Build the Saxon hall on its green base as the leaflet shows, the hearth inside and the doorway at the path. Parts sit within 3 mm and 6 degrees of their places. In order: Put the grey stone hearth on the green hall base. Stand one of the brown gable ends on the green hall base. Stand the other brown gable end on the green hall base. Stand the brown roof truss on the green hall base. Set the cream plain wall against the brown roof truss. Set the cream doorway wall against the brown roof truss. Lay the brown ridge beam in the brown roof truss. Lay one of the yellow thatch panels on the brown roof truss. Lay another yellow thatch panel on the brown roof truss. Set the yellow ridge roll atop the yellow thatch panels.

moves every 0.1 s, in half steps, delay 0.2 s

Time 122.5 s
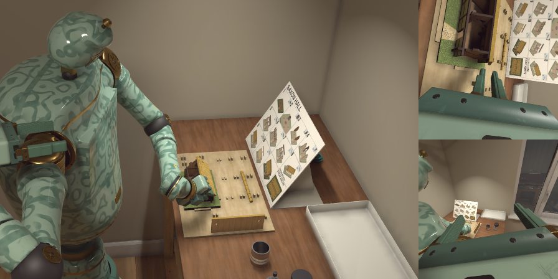C534 R430661485590508544545480413110e431692422 L513797601553563557576435501014e467756640

L499492476510532523500
L499492476509532521500
L499492478509532521500
L499492478509532521500
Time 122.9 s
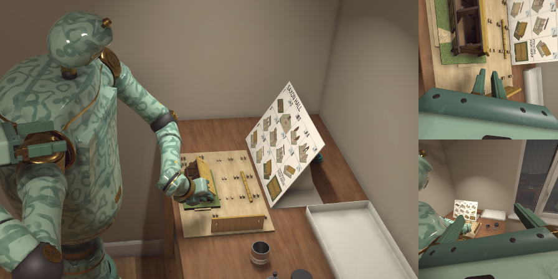C534 R430661485590508544545480413110e431692422 L513796596554568550583449480014e472752640

L500492480507532520500
L501492479507532520500
L501492479507534520500
L501492479508534517500
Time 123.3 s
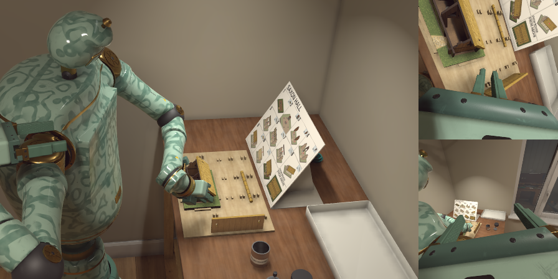C534 R430661485590508544545480413110e431692422 L513794592554572543583461460014e478747640

L503492480508534517500
L503492480508534517500
L504492479508534514500
L503492478508536514500
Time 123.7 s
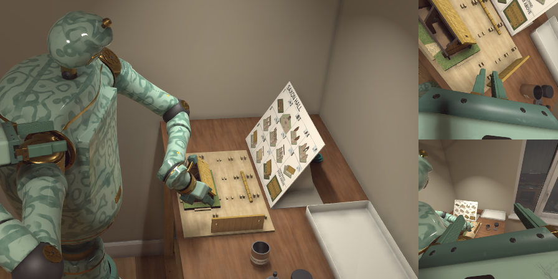C534 R430661485590508544544480413110e431692422 L513793587553578533573477436014e482743641

L503494478507536512500e521474501
L506494478507536512500e520474503
L506496478507536512500
L507500477508536511500
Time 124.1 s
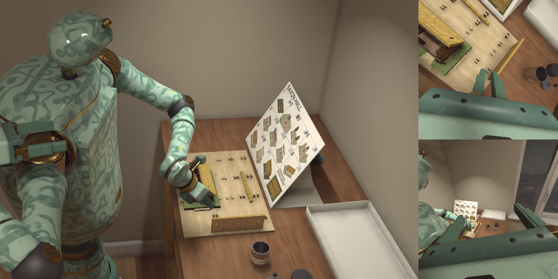C534 R430661485590508544544480413110e431692422 L514792583553581526559487420014e486738641

L509508478507538510500
L508514481506536508500
L506516488505532506500
L502518493505526506500
